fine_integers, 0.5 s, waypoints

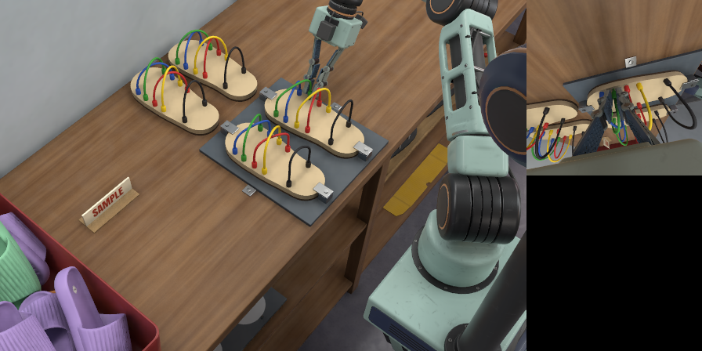R 527 -261 62, -2 48 -88, -100 -4 0, 11. Base. Camera -82 661 1191, 38 -46 -80, -77 -64 0
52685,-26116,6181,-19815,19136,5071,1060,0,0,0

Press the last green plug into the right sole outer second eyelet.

52784,-26125,5722,-19829,19187,5116,17,3,-8,0
